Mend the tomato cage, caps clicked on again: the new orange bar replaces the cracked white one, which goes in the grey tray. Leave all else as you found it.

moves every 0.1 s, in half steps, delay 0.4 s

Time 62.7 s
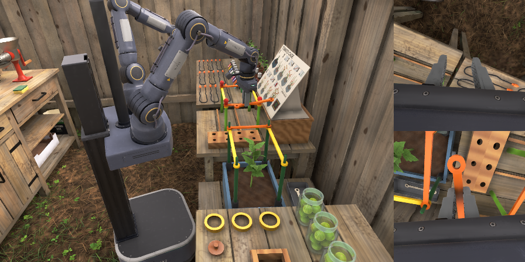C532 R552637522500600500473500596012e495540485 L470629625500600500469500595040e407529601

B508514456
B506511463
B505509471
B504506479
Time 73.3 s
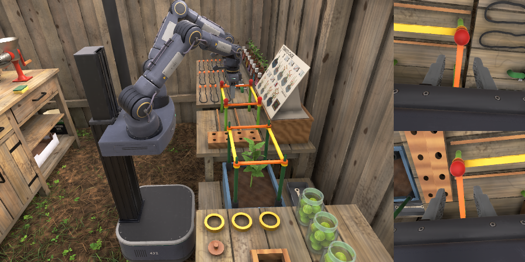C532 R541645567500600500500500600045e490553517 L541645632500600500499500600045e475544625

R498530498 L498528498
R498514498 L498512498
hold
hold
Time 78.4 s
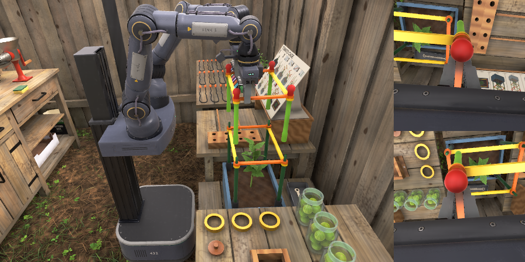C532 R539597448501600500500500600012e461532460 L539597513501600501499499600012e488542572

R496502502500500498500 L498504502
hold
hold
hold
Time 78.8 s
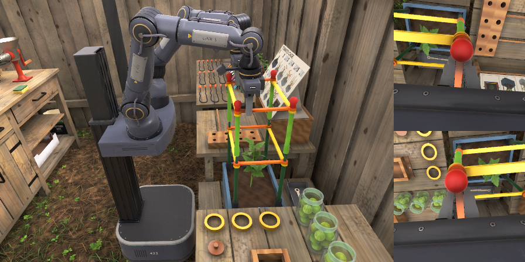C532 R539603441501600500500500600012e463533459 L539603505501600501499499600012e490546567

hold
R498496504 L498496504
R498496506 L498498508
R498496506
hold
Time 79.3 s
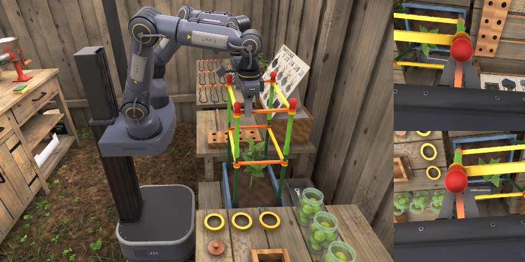C532 R539604441502600500500500600012e462533458 L539604505501600500500500600012e490546567

hold
hold
R498498502
L498498500
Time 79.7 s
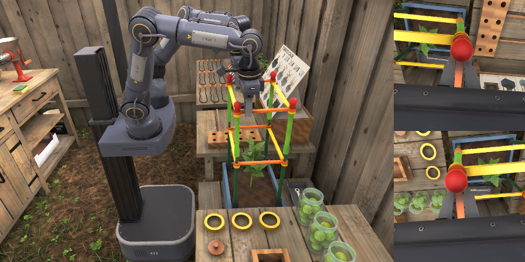C532 R539604441502600500500500600012e462533459 L539604506501600500499500600012e490546568

R498504502 L498502500
R498508502 L498508500
R498512502 L498514502
R498512502 L498514502
R498508502
L498500502
hold
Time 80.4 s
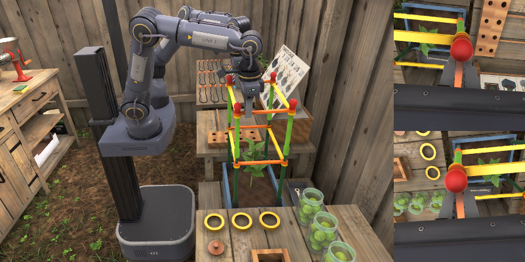C532 R539605441502600500500500600012e463533458 L539605506501600501499500600012e490546568

hold
R498502502 L498504504
R498508502500500500500 L498510504
R500516502 L500516502500500500500
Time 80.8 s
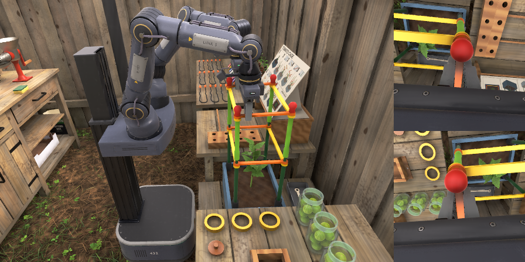C532 R539608441502600500500500600012e463533458 L539607506501600500499500600012e491546568

R500520502500500502500 L500520502500500502500
R500518502 L500518502
R500512502 L500512502
hold
hold
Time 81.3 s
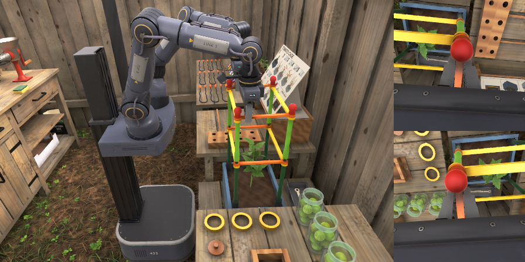C532 R540610441501600500500500600012e464534458 L540610506501600501500499600012e491547568

hold
R498502502500500500538 L500502502500500500538
hold
hold
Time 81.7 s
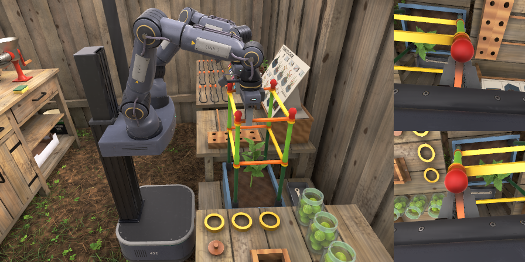C532 R540613441500600500500500600012e466534458 L540613506500600500500500600012e492548568

hold
hold
hold
L496498502
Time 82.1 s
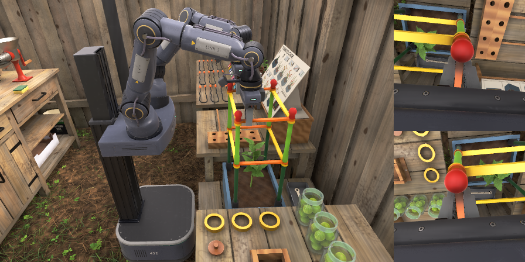C532 R540613441500600500500500600012e466534458 L540613506500600500500500600012e492548568

hold
R498496504 L498496502
R498482504 L498482502
R498464502 L496464502
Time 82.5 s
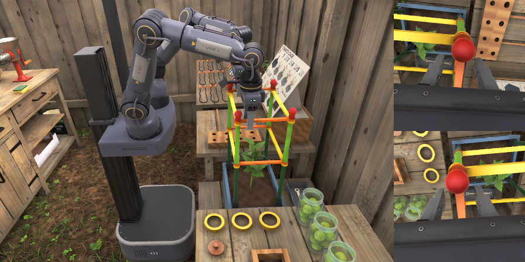C532 R540613441500600500500500600050e466534458 L540613506500600501500499600050e492548568

R498434502 L496434504
R492412504 L492412504
R470412508500500496500 L470412508500500496500
R445424511499500490500 L443428511499500490500
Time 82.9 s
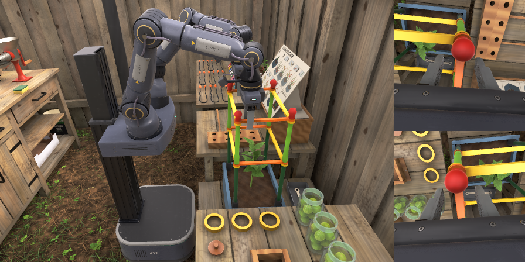C532 R540612441500600500500500600050e465534458 L540612506500600501499499600050e492548567

R417448515499500484500 L417448517499500484500
R401470518499500482500 L403470518501500482500
R399482518501500482500 L399482518501500482500
R411486517501500484500 L409486515499500484500e443466547
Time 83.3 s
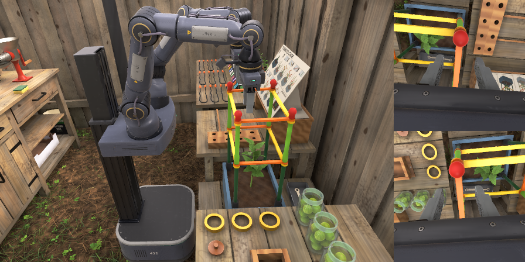C532 R538596441502600500500500600050e460532459 L538596506501600500500500600050e488544567

R435488514499500488500 L435490514499500488500
R457492510500500494500 L457494510500500492500
R480496505 L478496505
hold
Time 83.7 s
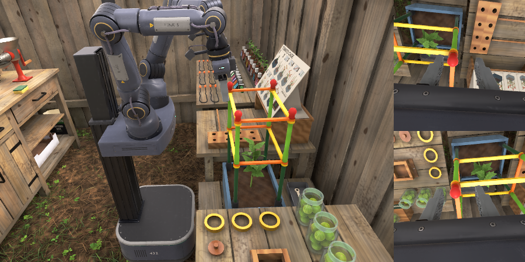C532 R518588444515599500500500600050e432529456 L518588509514599501500499600050e472532578

R498498502500500500500
hold
hold
hold
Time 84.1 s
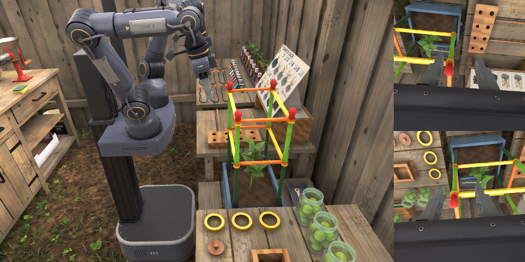C532 R508586446521598500500500600050e418531454 L508586511521598500499500600050e466529583

hold
hold
hold
hold
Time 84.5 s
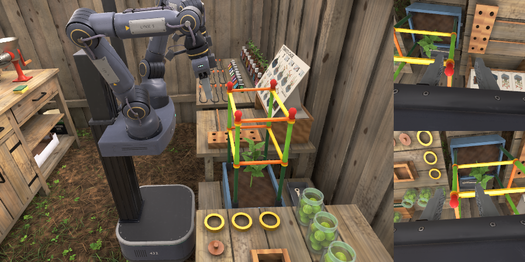C532 R508586446521598500500500600050e418531454 L508586511521598500500500600050e466529583

hold
hold
hold
hold
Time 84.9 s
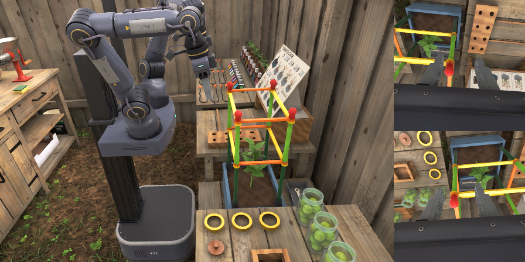C532 R508586446521598500500500600050e418531454 L508586511521598500500500600050e466529583

hold
hold
hold
hold
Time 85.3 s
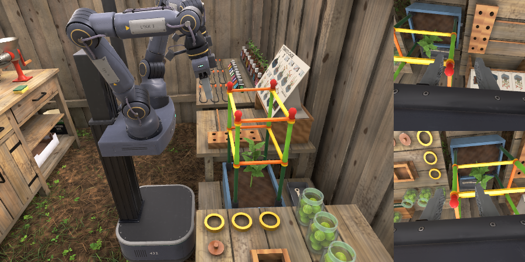C532 R508586446521598500500500600050e418531454 L508586511521598500500500600050e466529583

done
